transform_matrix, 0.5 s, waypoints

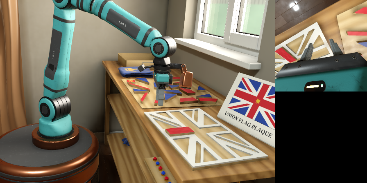R 286 -596 820, 0 -1 -100, 56 83 0, 56. Camera -480 -1409 1202, 59 75 -30, 79 -61 5
matrix: -0.829 0.559 0.001 0.286 0.559 0.829 -0.005 -0.596 -0.003 -0.004 -1.000 0.820; gripper: 0.056

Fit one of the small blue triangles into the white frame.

matrix: -0.662 0.750 0.003 0.354 0.750 0.662 -0.002 -0.396 -0.004 0.001 -1.000 0.820
